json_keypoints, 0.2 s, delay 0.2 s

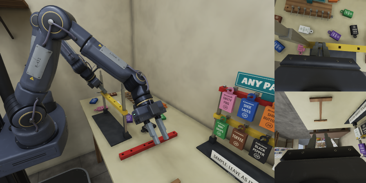R 453 -521 228, 5 -70 -71, 100 6 1, 29. L 437 65 203, 58 3 -82, 6 -100 0, 13. Base. Camera 201 -821 559, 45 81 -38, 87 -49 -2
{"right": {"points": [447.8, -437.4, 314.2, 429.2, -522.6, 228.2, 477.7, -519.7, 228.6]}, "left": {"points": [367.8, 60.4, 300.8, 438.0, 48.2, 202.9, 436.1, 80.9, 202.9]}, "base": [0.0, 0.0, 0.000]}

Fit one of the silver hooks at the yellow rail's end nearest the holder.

{"right": {"points": [447.8, -437.3, 314.2, 429.3, -522.5, 228.2, 477.7, -519.6, 228.6]}, "left": {"points": [368.0, 60.3, 298.3, 437.8, 54.3, 200.3, 436.6, 74.5, 200.3]}}
